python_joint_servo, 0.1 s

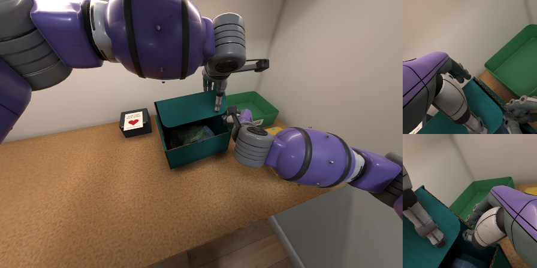R joints 90 43 -77 128 0 -88 153, 569 -87 158, 70 51 -50, 59 -80 0, 0, tips 16 42 123, 20 56 125, 4 55 124, -13 51 122. L joints 138 13 -100 94 60 -80 91, 592 -46 223, 14 1 -99, -99 -9 -14, 89, tips 14 5 125, 21 -98 126, 4 -100 125, -13 -97 122. Torso joints 364. Base. Head 0 46. Camera 186 0 465, 70 0 -72, 0 -100 0
right.servo_j([1.569, 0.758, -1.351, 2.227, 0.008, -1.535, 2.675])
right.gripper.move(0.000)
right.move_thumb(0.016, 0.042, 0.123)
right.move_index(0.020, 0.056, 0.125)
right.move_middle(0.004, 0.055, 0.124)
right.move_ring(-0.013, 0.051, 0.122)
left.servo_j([2.400, 0.220, -1.748, 1.635, 1.055, -1.404, 1.581])
left.gripper.move(0.089)
left.move_thumb(0.014, 0.005, 0.125)
left.move_index(0.021, -0.098, 0.126)
left.move_middle(0.004, -0.100, 0.125)
left.move_ring(-0.013, -0.097, 0.122)
torso.move(0.364)
base.move(0.000, 0.000, 0.000)
head.move(0.000, 0.801)

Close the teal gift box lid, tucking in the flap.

right.servo_j([1.568, 0.760, -1.351, 2.230, 0.010, -1.534, 2.675])
right.move_thumb(0.018, 0.062, 0.114)
right.move_index(0.020, 0.041, 0.119)
right.move_middle(0.004, 0.050, 0.122)
left.servo_j([2.391, 0.212, -1.754, 1.610, 1.050, -1.420, 1.602])
left.gripper.move(0.072)
left.move_thumb(0.015, -0.002, 0.126)
left.move_index(0.021, -0.097, 0.127)
left.move_middle(0.004, -0.099, 0.125)
head.move(0.000, 0.804)
